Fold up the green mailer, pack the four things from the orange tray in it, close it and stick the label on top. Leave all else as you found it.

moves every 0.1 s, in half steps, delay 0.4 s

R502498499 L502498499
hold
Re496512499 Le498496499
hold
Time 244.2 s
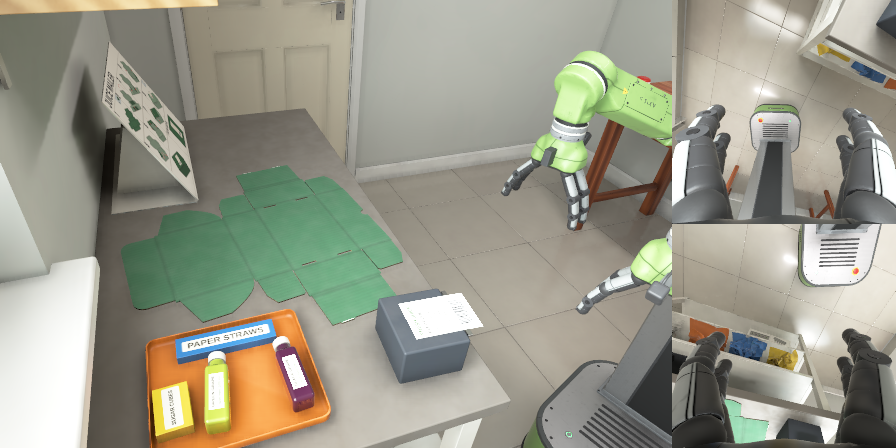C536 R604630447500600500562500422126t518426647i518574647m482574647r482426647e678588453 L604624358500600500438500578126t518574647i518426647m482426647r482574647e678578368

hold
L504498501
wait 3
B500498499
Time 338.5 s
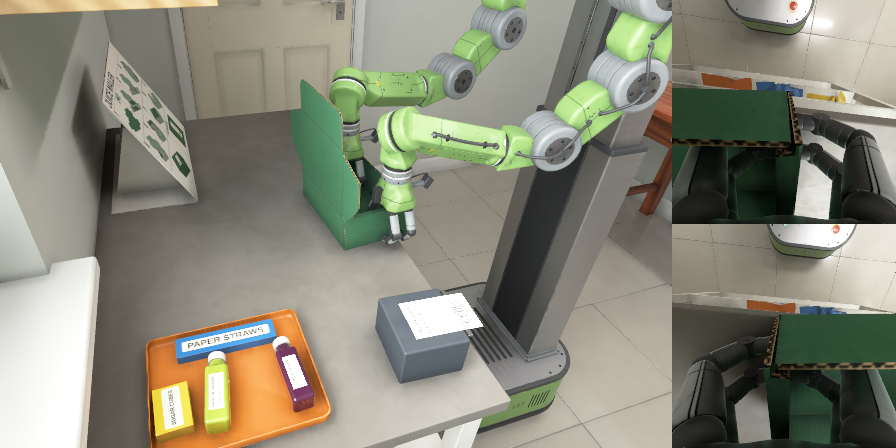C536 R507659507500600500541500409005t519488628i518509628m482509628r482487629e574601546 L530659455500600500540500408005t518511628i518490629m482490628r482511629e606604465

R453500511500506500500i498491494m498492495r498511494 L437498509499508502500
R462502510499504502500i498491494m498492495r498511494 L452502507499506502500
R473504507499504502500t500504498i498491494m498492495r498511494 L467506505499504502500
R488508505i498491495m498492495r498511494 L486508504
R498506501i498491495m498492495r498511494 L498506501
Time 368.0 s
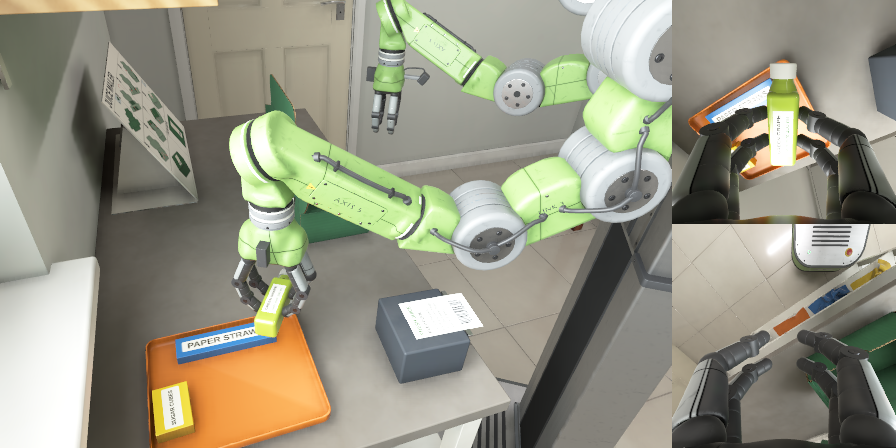C536 R531623521501600500475500403030t519477647i518523646m482523647r482477647e594584484 L478631381499600500596501473029t519521647i518476647m482477646r482522646e550596381

L562500610502546499500
L555500612501548498500
L546500613501546498500
L537498615502542499500
L513498614502534499500
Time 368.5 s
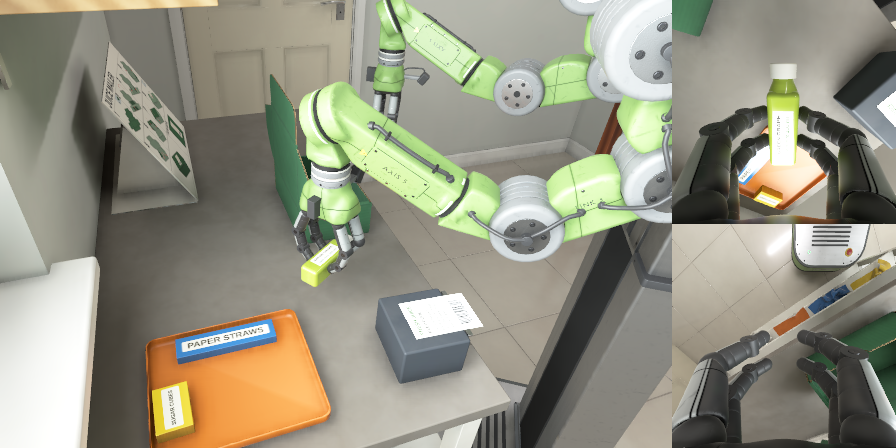C536 R531623521500600500475500403030t519477647i518523646m482523647r482477647e594584484 L497630407500600499577500437029t519521647i518476647m482477646r482522646e566596385

L484498614502526499500
L463498614502520501500
L454496614502516501500
L451496611504514501500
L453500605504512501500
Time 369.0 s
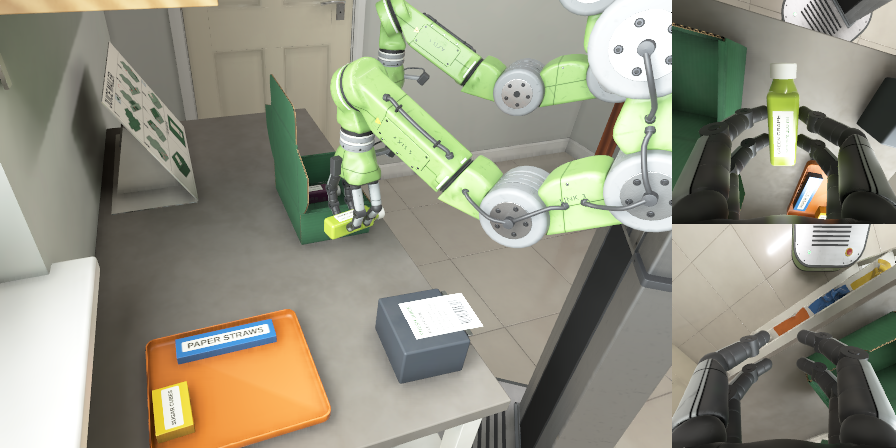C536 R531623521500600500475500403030t519477647i518523646m482523647r482477647e594585484 L507631437500600499548499412029t519521647i518476647m482477646r482522646e564595394

L466518582504510501500
L478540556
L490562526503504503500
L498570508
L502564499
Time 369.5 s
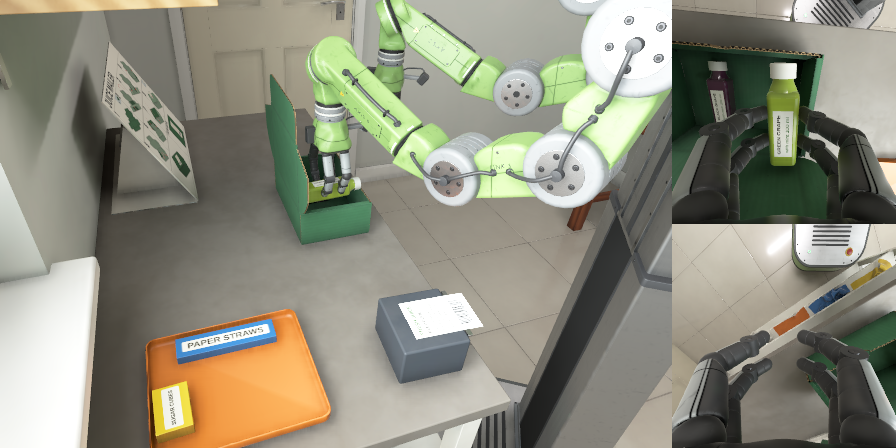C536 R531623521500600500475500403030t519477647i518523646m482523647r482477647e594585484 L495632466501600498535498406029t519521647i518476647m482477646r482522646e547592415

L501548496
L501532498
L501518498
L502506499
hold
